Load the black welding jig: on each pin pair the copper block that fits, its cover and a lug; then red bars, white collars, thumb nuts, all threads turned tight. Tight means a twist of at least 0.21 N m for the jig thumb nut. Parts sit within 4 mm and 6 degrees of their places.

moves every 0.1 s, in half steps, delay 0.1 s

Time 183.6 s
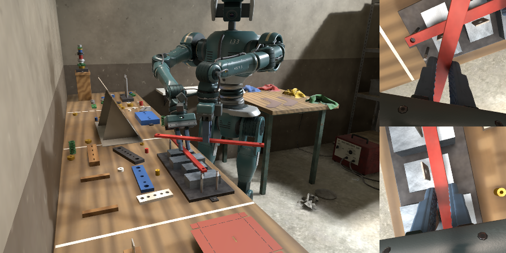C517 R495596493518588456407501464018e466529587 L513581467501600500525499597018e566517519

hold
L502496501
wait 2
R497500498
R495502497
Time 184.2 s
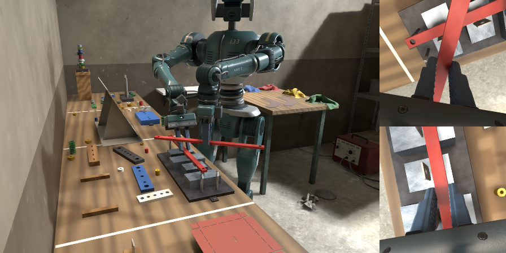C517 R495596493518588456407501464018e466529587 L513581466501600500525500597018e566518520

R497504498
R498506499
R499508502
R501508503
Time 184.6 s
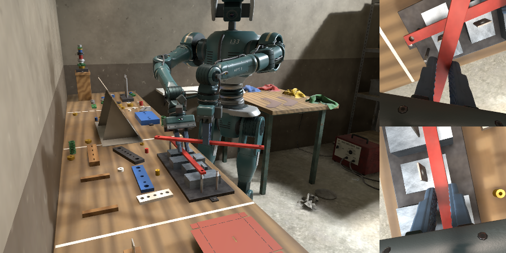C517 R494598492518588456407501464018e467530586 L513581466501600500525500597018e566518520

R501504503
R500500500
hold
hold
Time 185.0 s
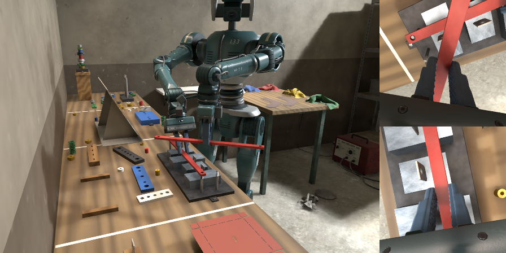C517 R494599492518588456407501464018e468531586 L513581466501600500525500597018e566518520

R502506501
R502514501497500501500
R502520501
R499516502
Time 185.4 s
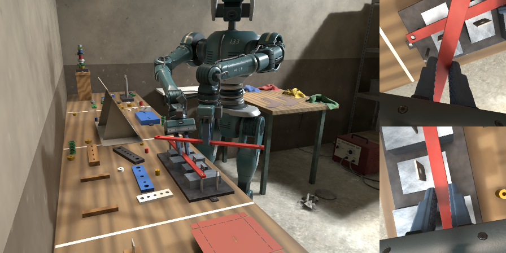C517 R494601492518588455407501464018e468532586 L513581466501600500525500597018e566518520

R499510502
hold
hold
hold
R501490503502502501500
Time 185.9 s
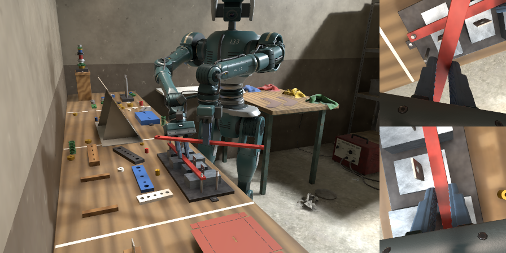C517 R494604492518587455407501464018e469534587 L513581466501600500525500597018e566518520

R500484500
R500484500
R502492501503500499500
R502504501
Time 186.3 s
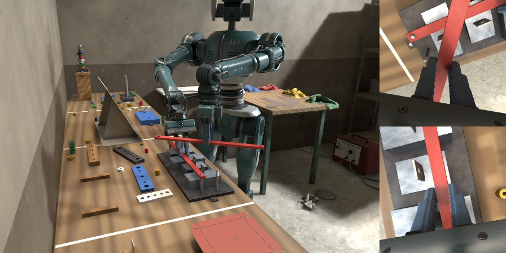C517 R494602492517588456406501465018e469533586 L513581466501600500525500597018e566518520

R500510500
R500508500
hold
hold
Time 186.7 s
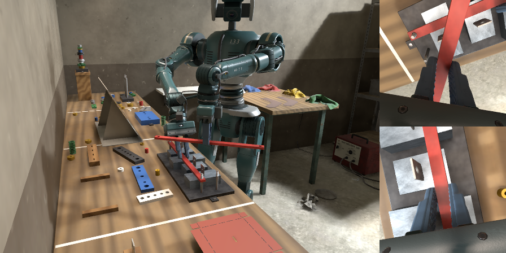C517 R494604492517589457406501465018e470534586 L513581466501600500525500597018e566518520

hold
R499504502497500501500
R499512502496500500500
R501514503
R502510501
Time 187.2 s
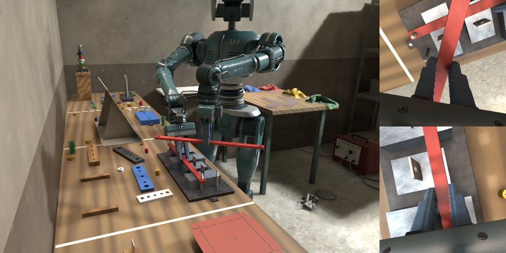C517 R494606492517588455406501465018e470535586 L513581466501600500525500597018e566518520

hold
hold
hold
R500500500500500500522
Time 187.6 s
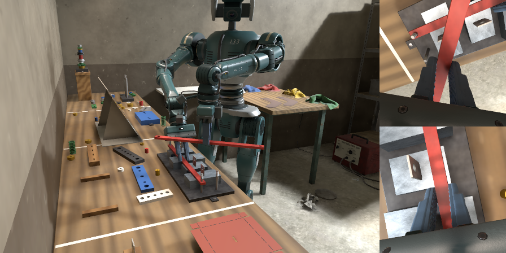C517 R494607492517588455406501465018e470536586 L513581466501600500525500597018e566517520

hold
hold
hold
hold
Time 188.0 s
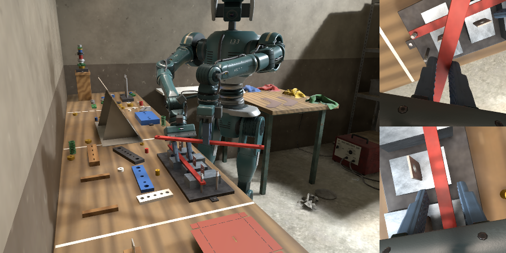C517 R494607492517588455406501465040e471536586 L513581466501600500525500597018e566517520

hold
R499484502
R499456502
R497430505500506500500
R495420516504518500500
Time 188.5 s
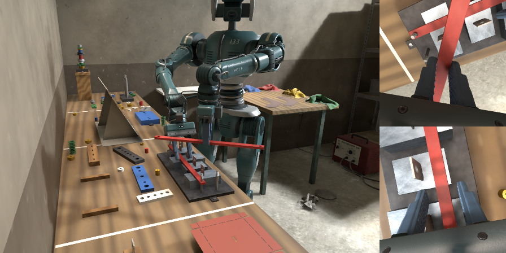C517 R494603492517588455406501465040e469533586 L513581466501600500525500597018e566518520

R494428525508528503500
R492444531511534502500
R491462532511536502500e487450501
R492470535512536500500e494452501 Le498492499
